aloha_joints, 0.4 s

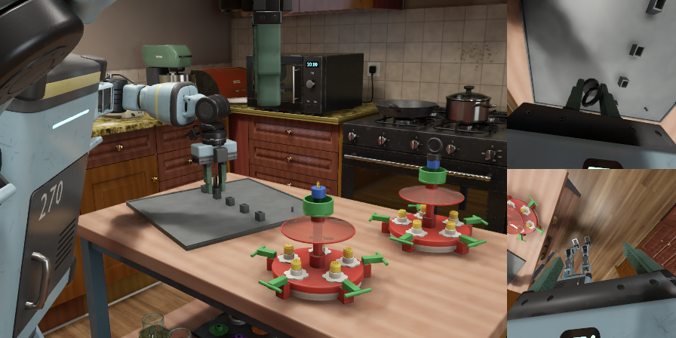R joints 140 45 -89 91 118 -115 52, 423 -265 423, 0 0 -100, 0 -100 0, 110. L joints 112 94 -104 120 86 -85 -33, 319 476 94, -1 0 -100, 86 51 0, 28. Torso joints 490. Base. Camera 399 -795 473, 2 97 -25, 100 -2 -2
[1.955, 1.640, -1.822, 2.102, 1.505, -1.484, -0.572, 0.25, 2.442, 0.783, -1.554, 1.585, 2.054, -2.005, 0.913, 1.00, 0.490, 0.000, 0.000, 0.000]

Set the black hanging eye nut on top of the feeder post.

[1.998, 1.379, -1.777, 2.102, 1.589, -1.526, -0.439, 0.00, 2.444, 0.784, -1.553, 1.585, 2.055, -2.006, 0.913, 1.00, 0.490, 0.000, 0.000, 0.000]
